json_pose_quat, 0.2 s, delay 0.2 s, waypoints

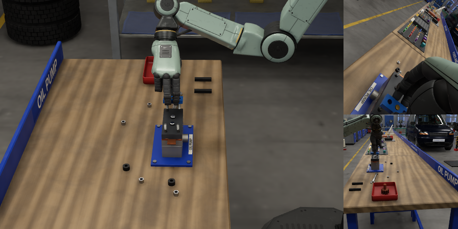R 559 61 963, 0 0 -100, -1 100 0, 20, tips 20 36 148, 31 75 150, 8 75 150, -14 51 68. Base. Camera 471 1494 1859, 5 -83 -56, -100 -5 -2
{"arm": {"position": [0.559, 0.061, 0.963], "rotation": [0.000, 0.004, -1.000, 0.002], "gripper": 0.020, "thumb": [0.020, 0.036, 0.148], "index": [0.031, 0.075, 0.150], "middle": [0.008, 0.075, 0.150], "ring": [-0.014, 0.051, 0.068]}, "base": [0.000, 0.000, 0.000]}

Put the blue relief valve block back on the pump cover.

{"arm": {"position": [0.558, 0.062, 0.959], "rotation": [0.002, 0.031, -1.000, 0.000], "gripper": 0.006, "thumb": [0.021, 0.043, 0.147], "index": [0.030, 0.072, 0.149], "middle": [0.008, 0.072, 0.149]}}
